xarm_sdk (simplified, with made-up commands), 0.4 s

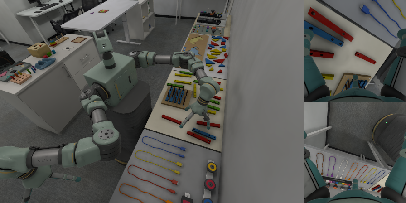R 165 -587 197, 0 0 -100, 0 100 0, 142, tips 0 -108 127, 96 55 129, -96 55 129. L 560 15 104, -14 -32 -94, -36 -87 35, 142, tips 0 101 134, 87 -51 134, -87 -50 134. Base. Camera 621 -488 838, -36 55 -75, 87 49 -5
right.set_servo_cartesian([164.7, -587.4, 196.8, 179.9, -0.1, -180.0])
right.set_gripper_position(850)
right.move_thumb(0.0, -108.1, 127.4)
right.move_index(95.7, 55.2, 128.7)
right.move_middle(-95.7, 55.2, 128.7)
left.set_servo_cartesian([560.3, 15.0, 103.7, 159.6, 0.3, -22.7])
left.set_gripper_position(850)
left.move_thumb(0.0, 101.1, 133.7)
left.move_index(86.8, -50.6, 134.2)
left.move_middle(-87.3, -50.0, 134.2)
base.move(0.0, 0.0, 0.0)

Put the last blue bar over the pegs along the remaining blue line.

right.set_servo_cartesian([164.6, -587.6, 196.7, 179.8, -0.1, -180.0])
right.move_thumb(0.0, -108.8, 126.7)
right.move_index(95.9, 55.4, 128.4)
right.move_middle(-95.9, 55.4, 128.4)
left.set_servo_cartesian([628.9, 12.0, 95.0, 159.1, -0.3, -4.5])
left.move_thumb(0.0, 100.6, 134.2)
left.move_index(87.4, -51.0, 133.7)
left.move_middle(-88.2, -50.4, 133.4)
base.move(0.0, -0.1, 0.0)
